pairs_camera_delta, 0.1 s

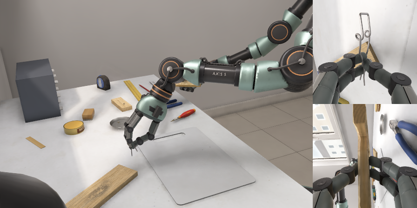R 112 -88 1343, -66 32 -67, 5 92 39, 9, tips 0 -14 146, 12 12 145, -12 13 147. L -65 111 924, -48 86 15, 81 37 45, 0, tips 0 4 145, 12 -5 146, -12 -5 146. Camera 1302, -6 -92 -39

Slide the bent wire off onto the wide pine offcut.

R: position x=+0 y=+0 z=+0 rotation rx=-0.1 ry=+0.0 rz=+0.1 grip=-9 thumb thumb_x=+0 thumb_y=+25 thumb_z=-12 index index_x=+0 index_y=-18 index_z=-9 middle middle_x=+0 middle_y=-22 middle_z=-10 | L: position x=-17 y=+13 z=-23 rotation rx=+0.1 ry=+9.4 rz=+4.8 thumb thumb_x=+0 thumb_y=-7 thumb_z=-3 index index_x=+0 index_y=+5 index_z=-2 middle middle_x=+0 middle_y=+6 middle_z=-3
